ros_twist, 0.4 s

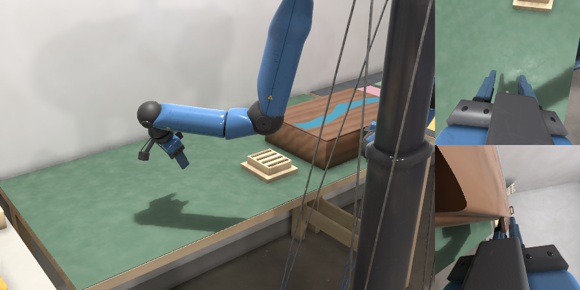R 243 -410 916, 50 -86 0, 0 0 100, 11. L 400 365 945, 20 -50 -84, -98 -6 -20, 50. Base. Camera -872 1122 1678, 74 -53 -42, -58 -81 -1

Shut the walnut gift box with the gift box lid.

right_twist: {linear: {x: 0.000, y: 0.000, z: 0.006}, angular: {x: 0.00, y: -0.01, z: -0.01}}
right_gripper: {position: 0.031}
left_twist: {linear: {x: 0.001, y: 0.000, z: 0.002}, angular: {x: 0.00, y: 0.00, z: 0.00}}
left_gripper: {position: 0.055}
cmd_vel: {linear: {x: 0.000, y: 0.000}, angular: {z: 0.000}}
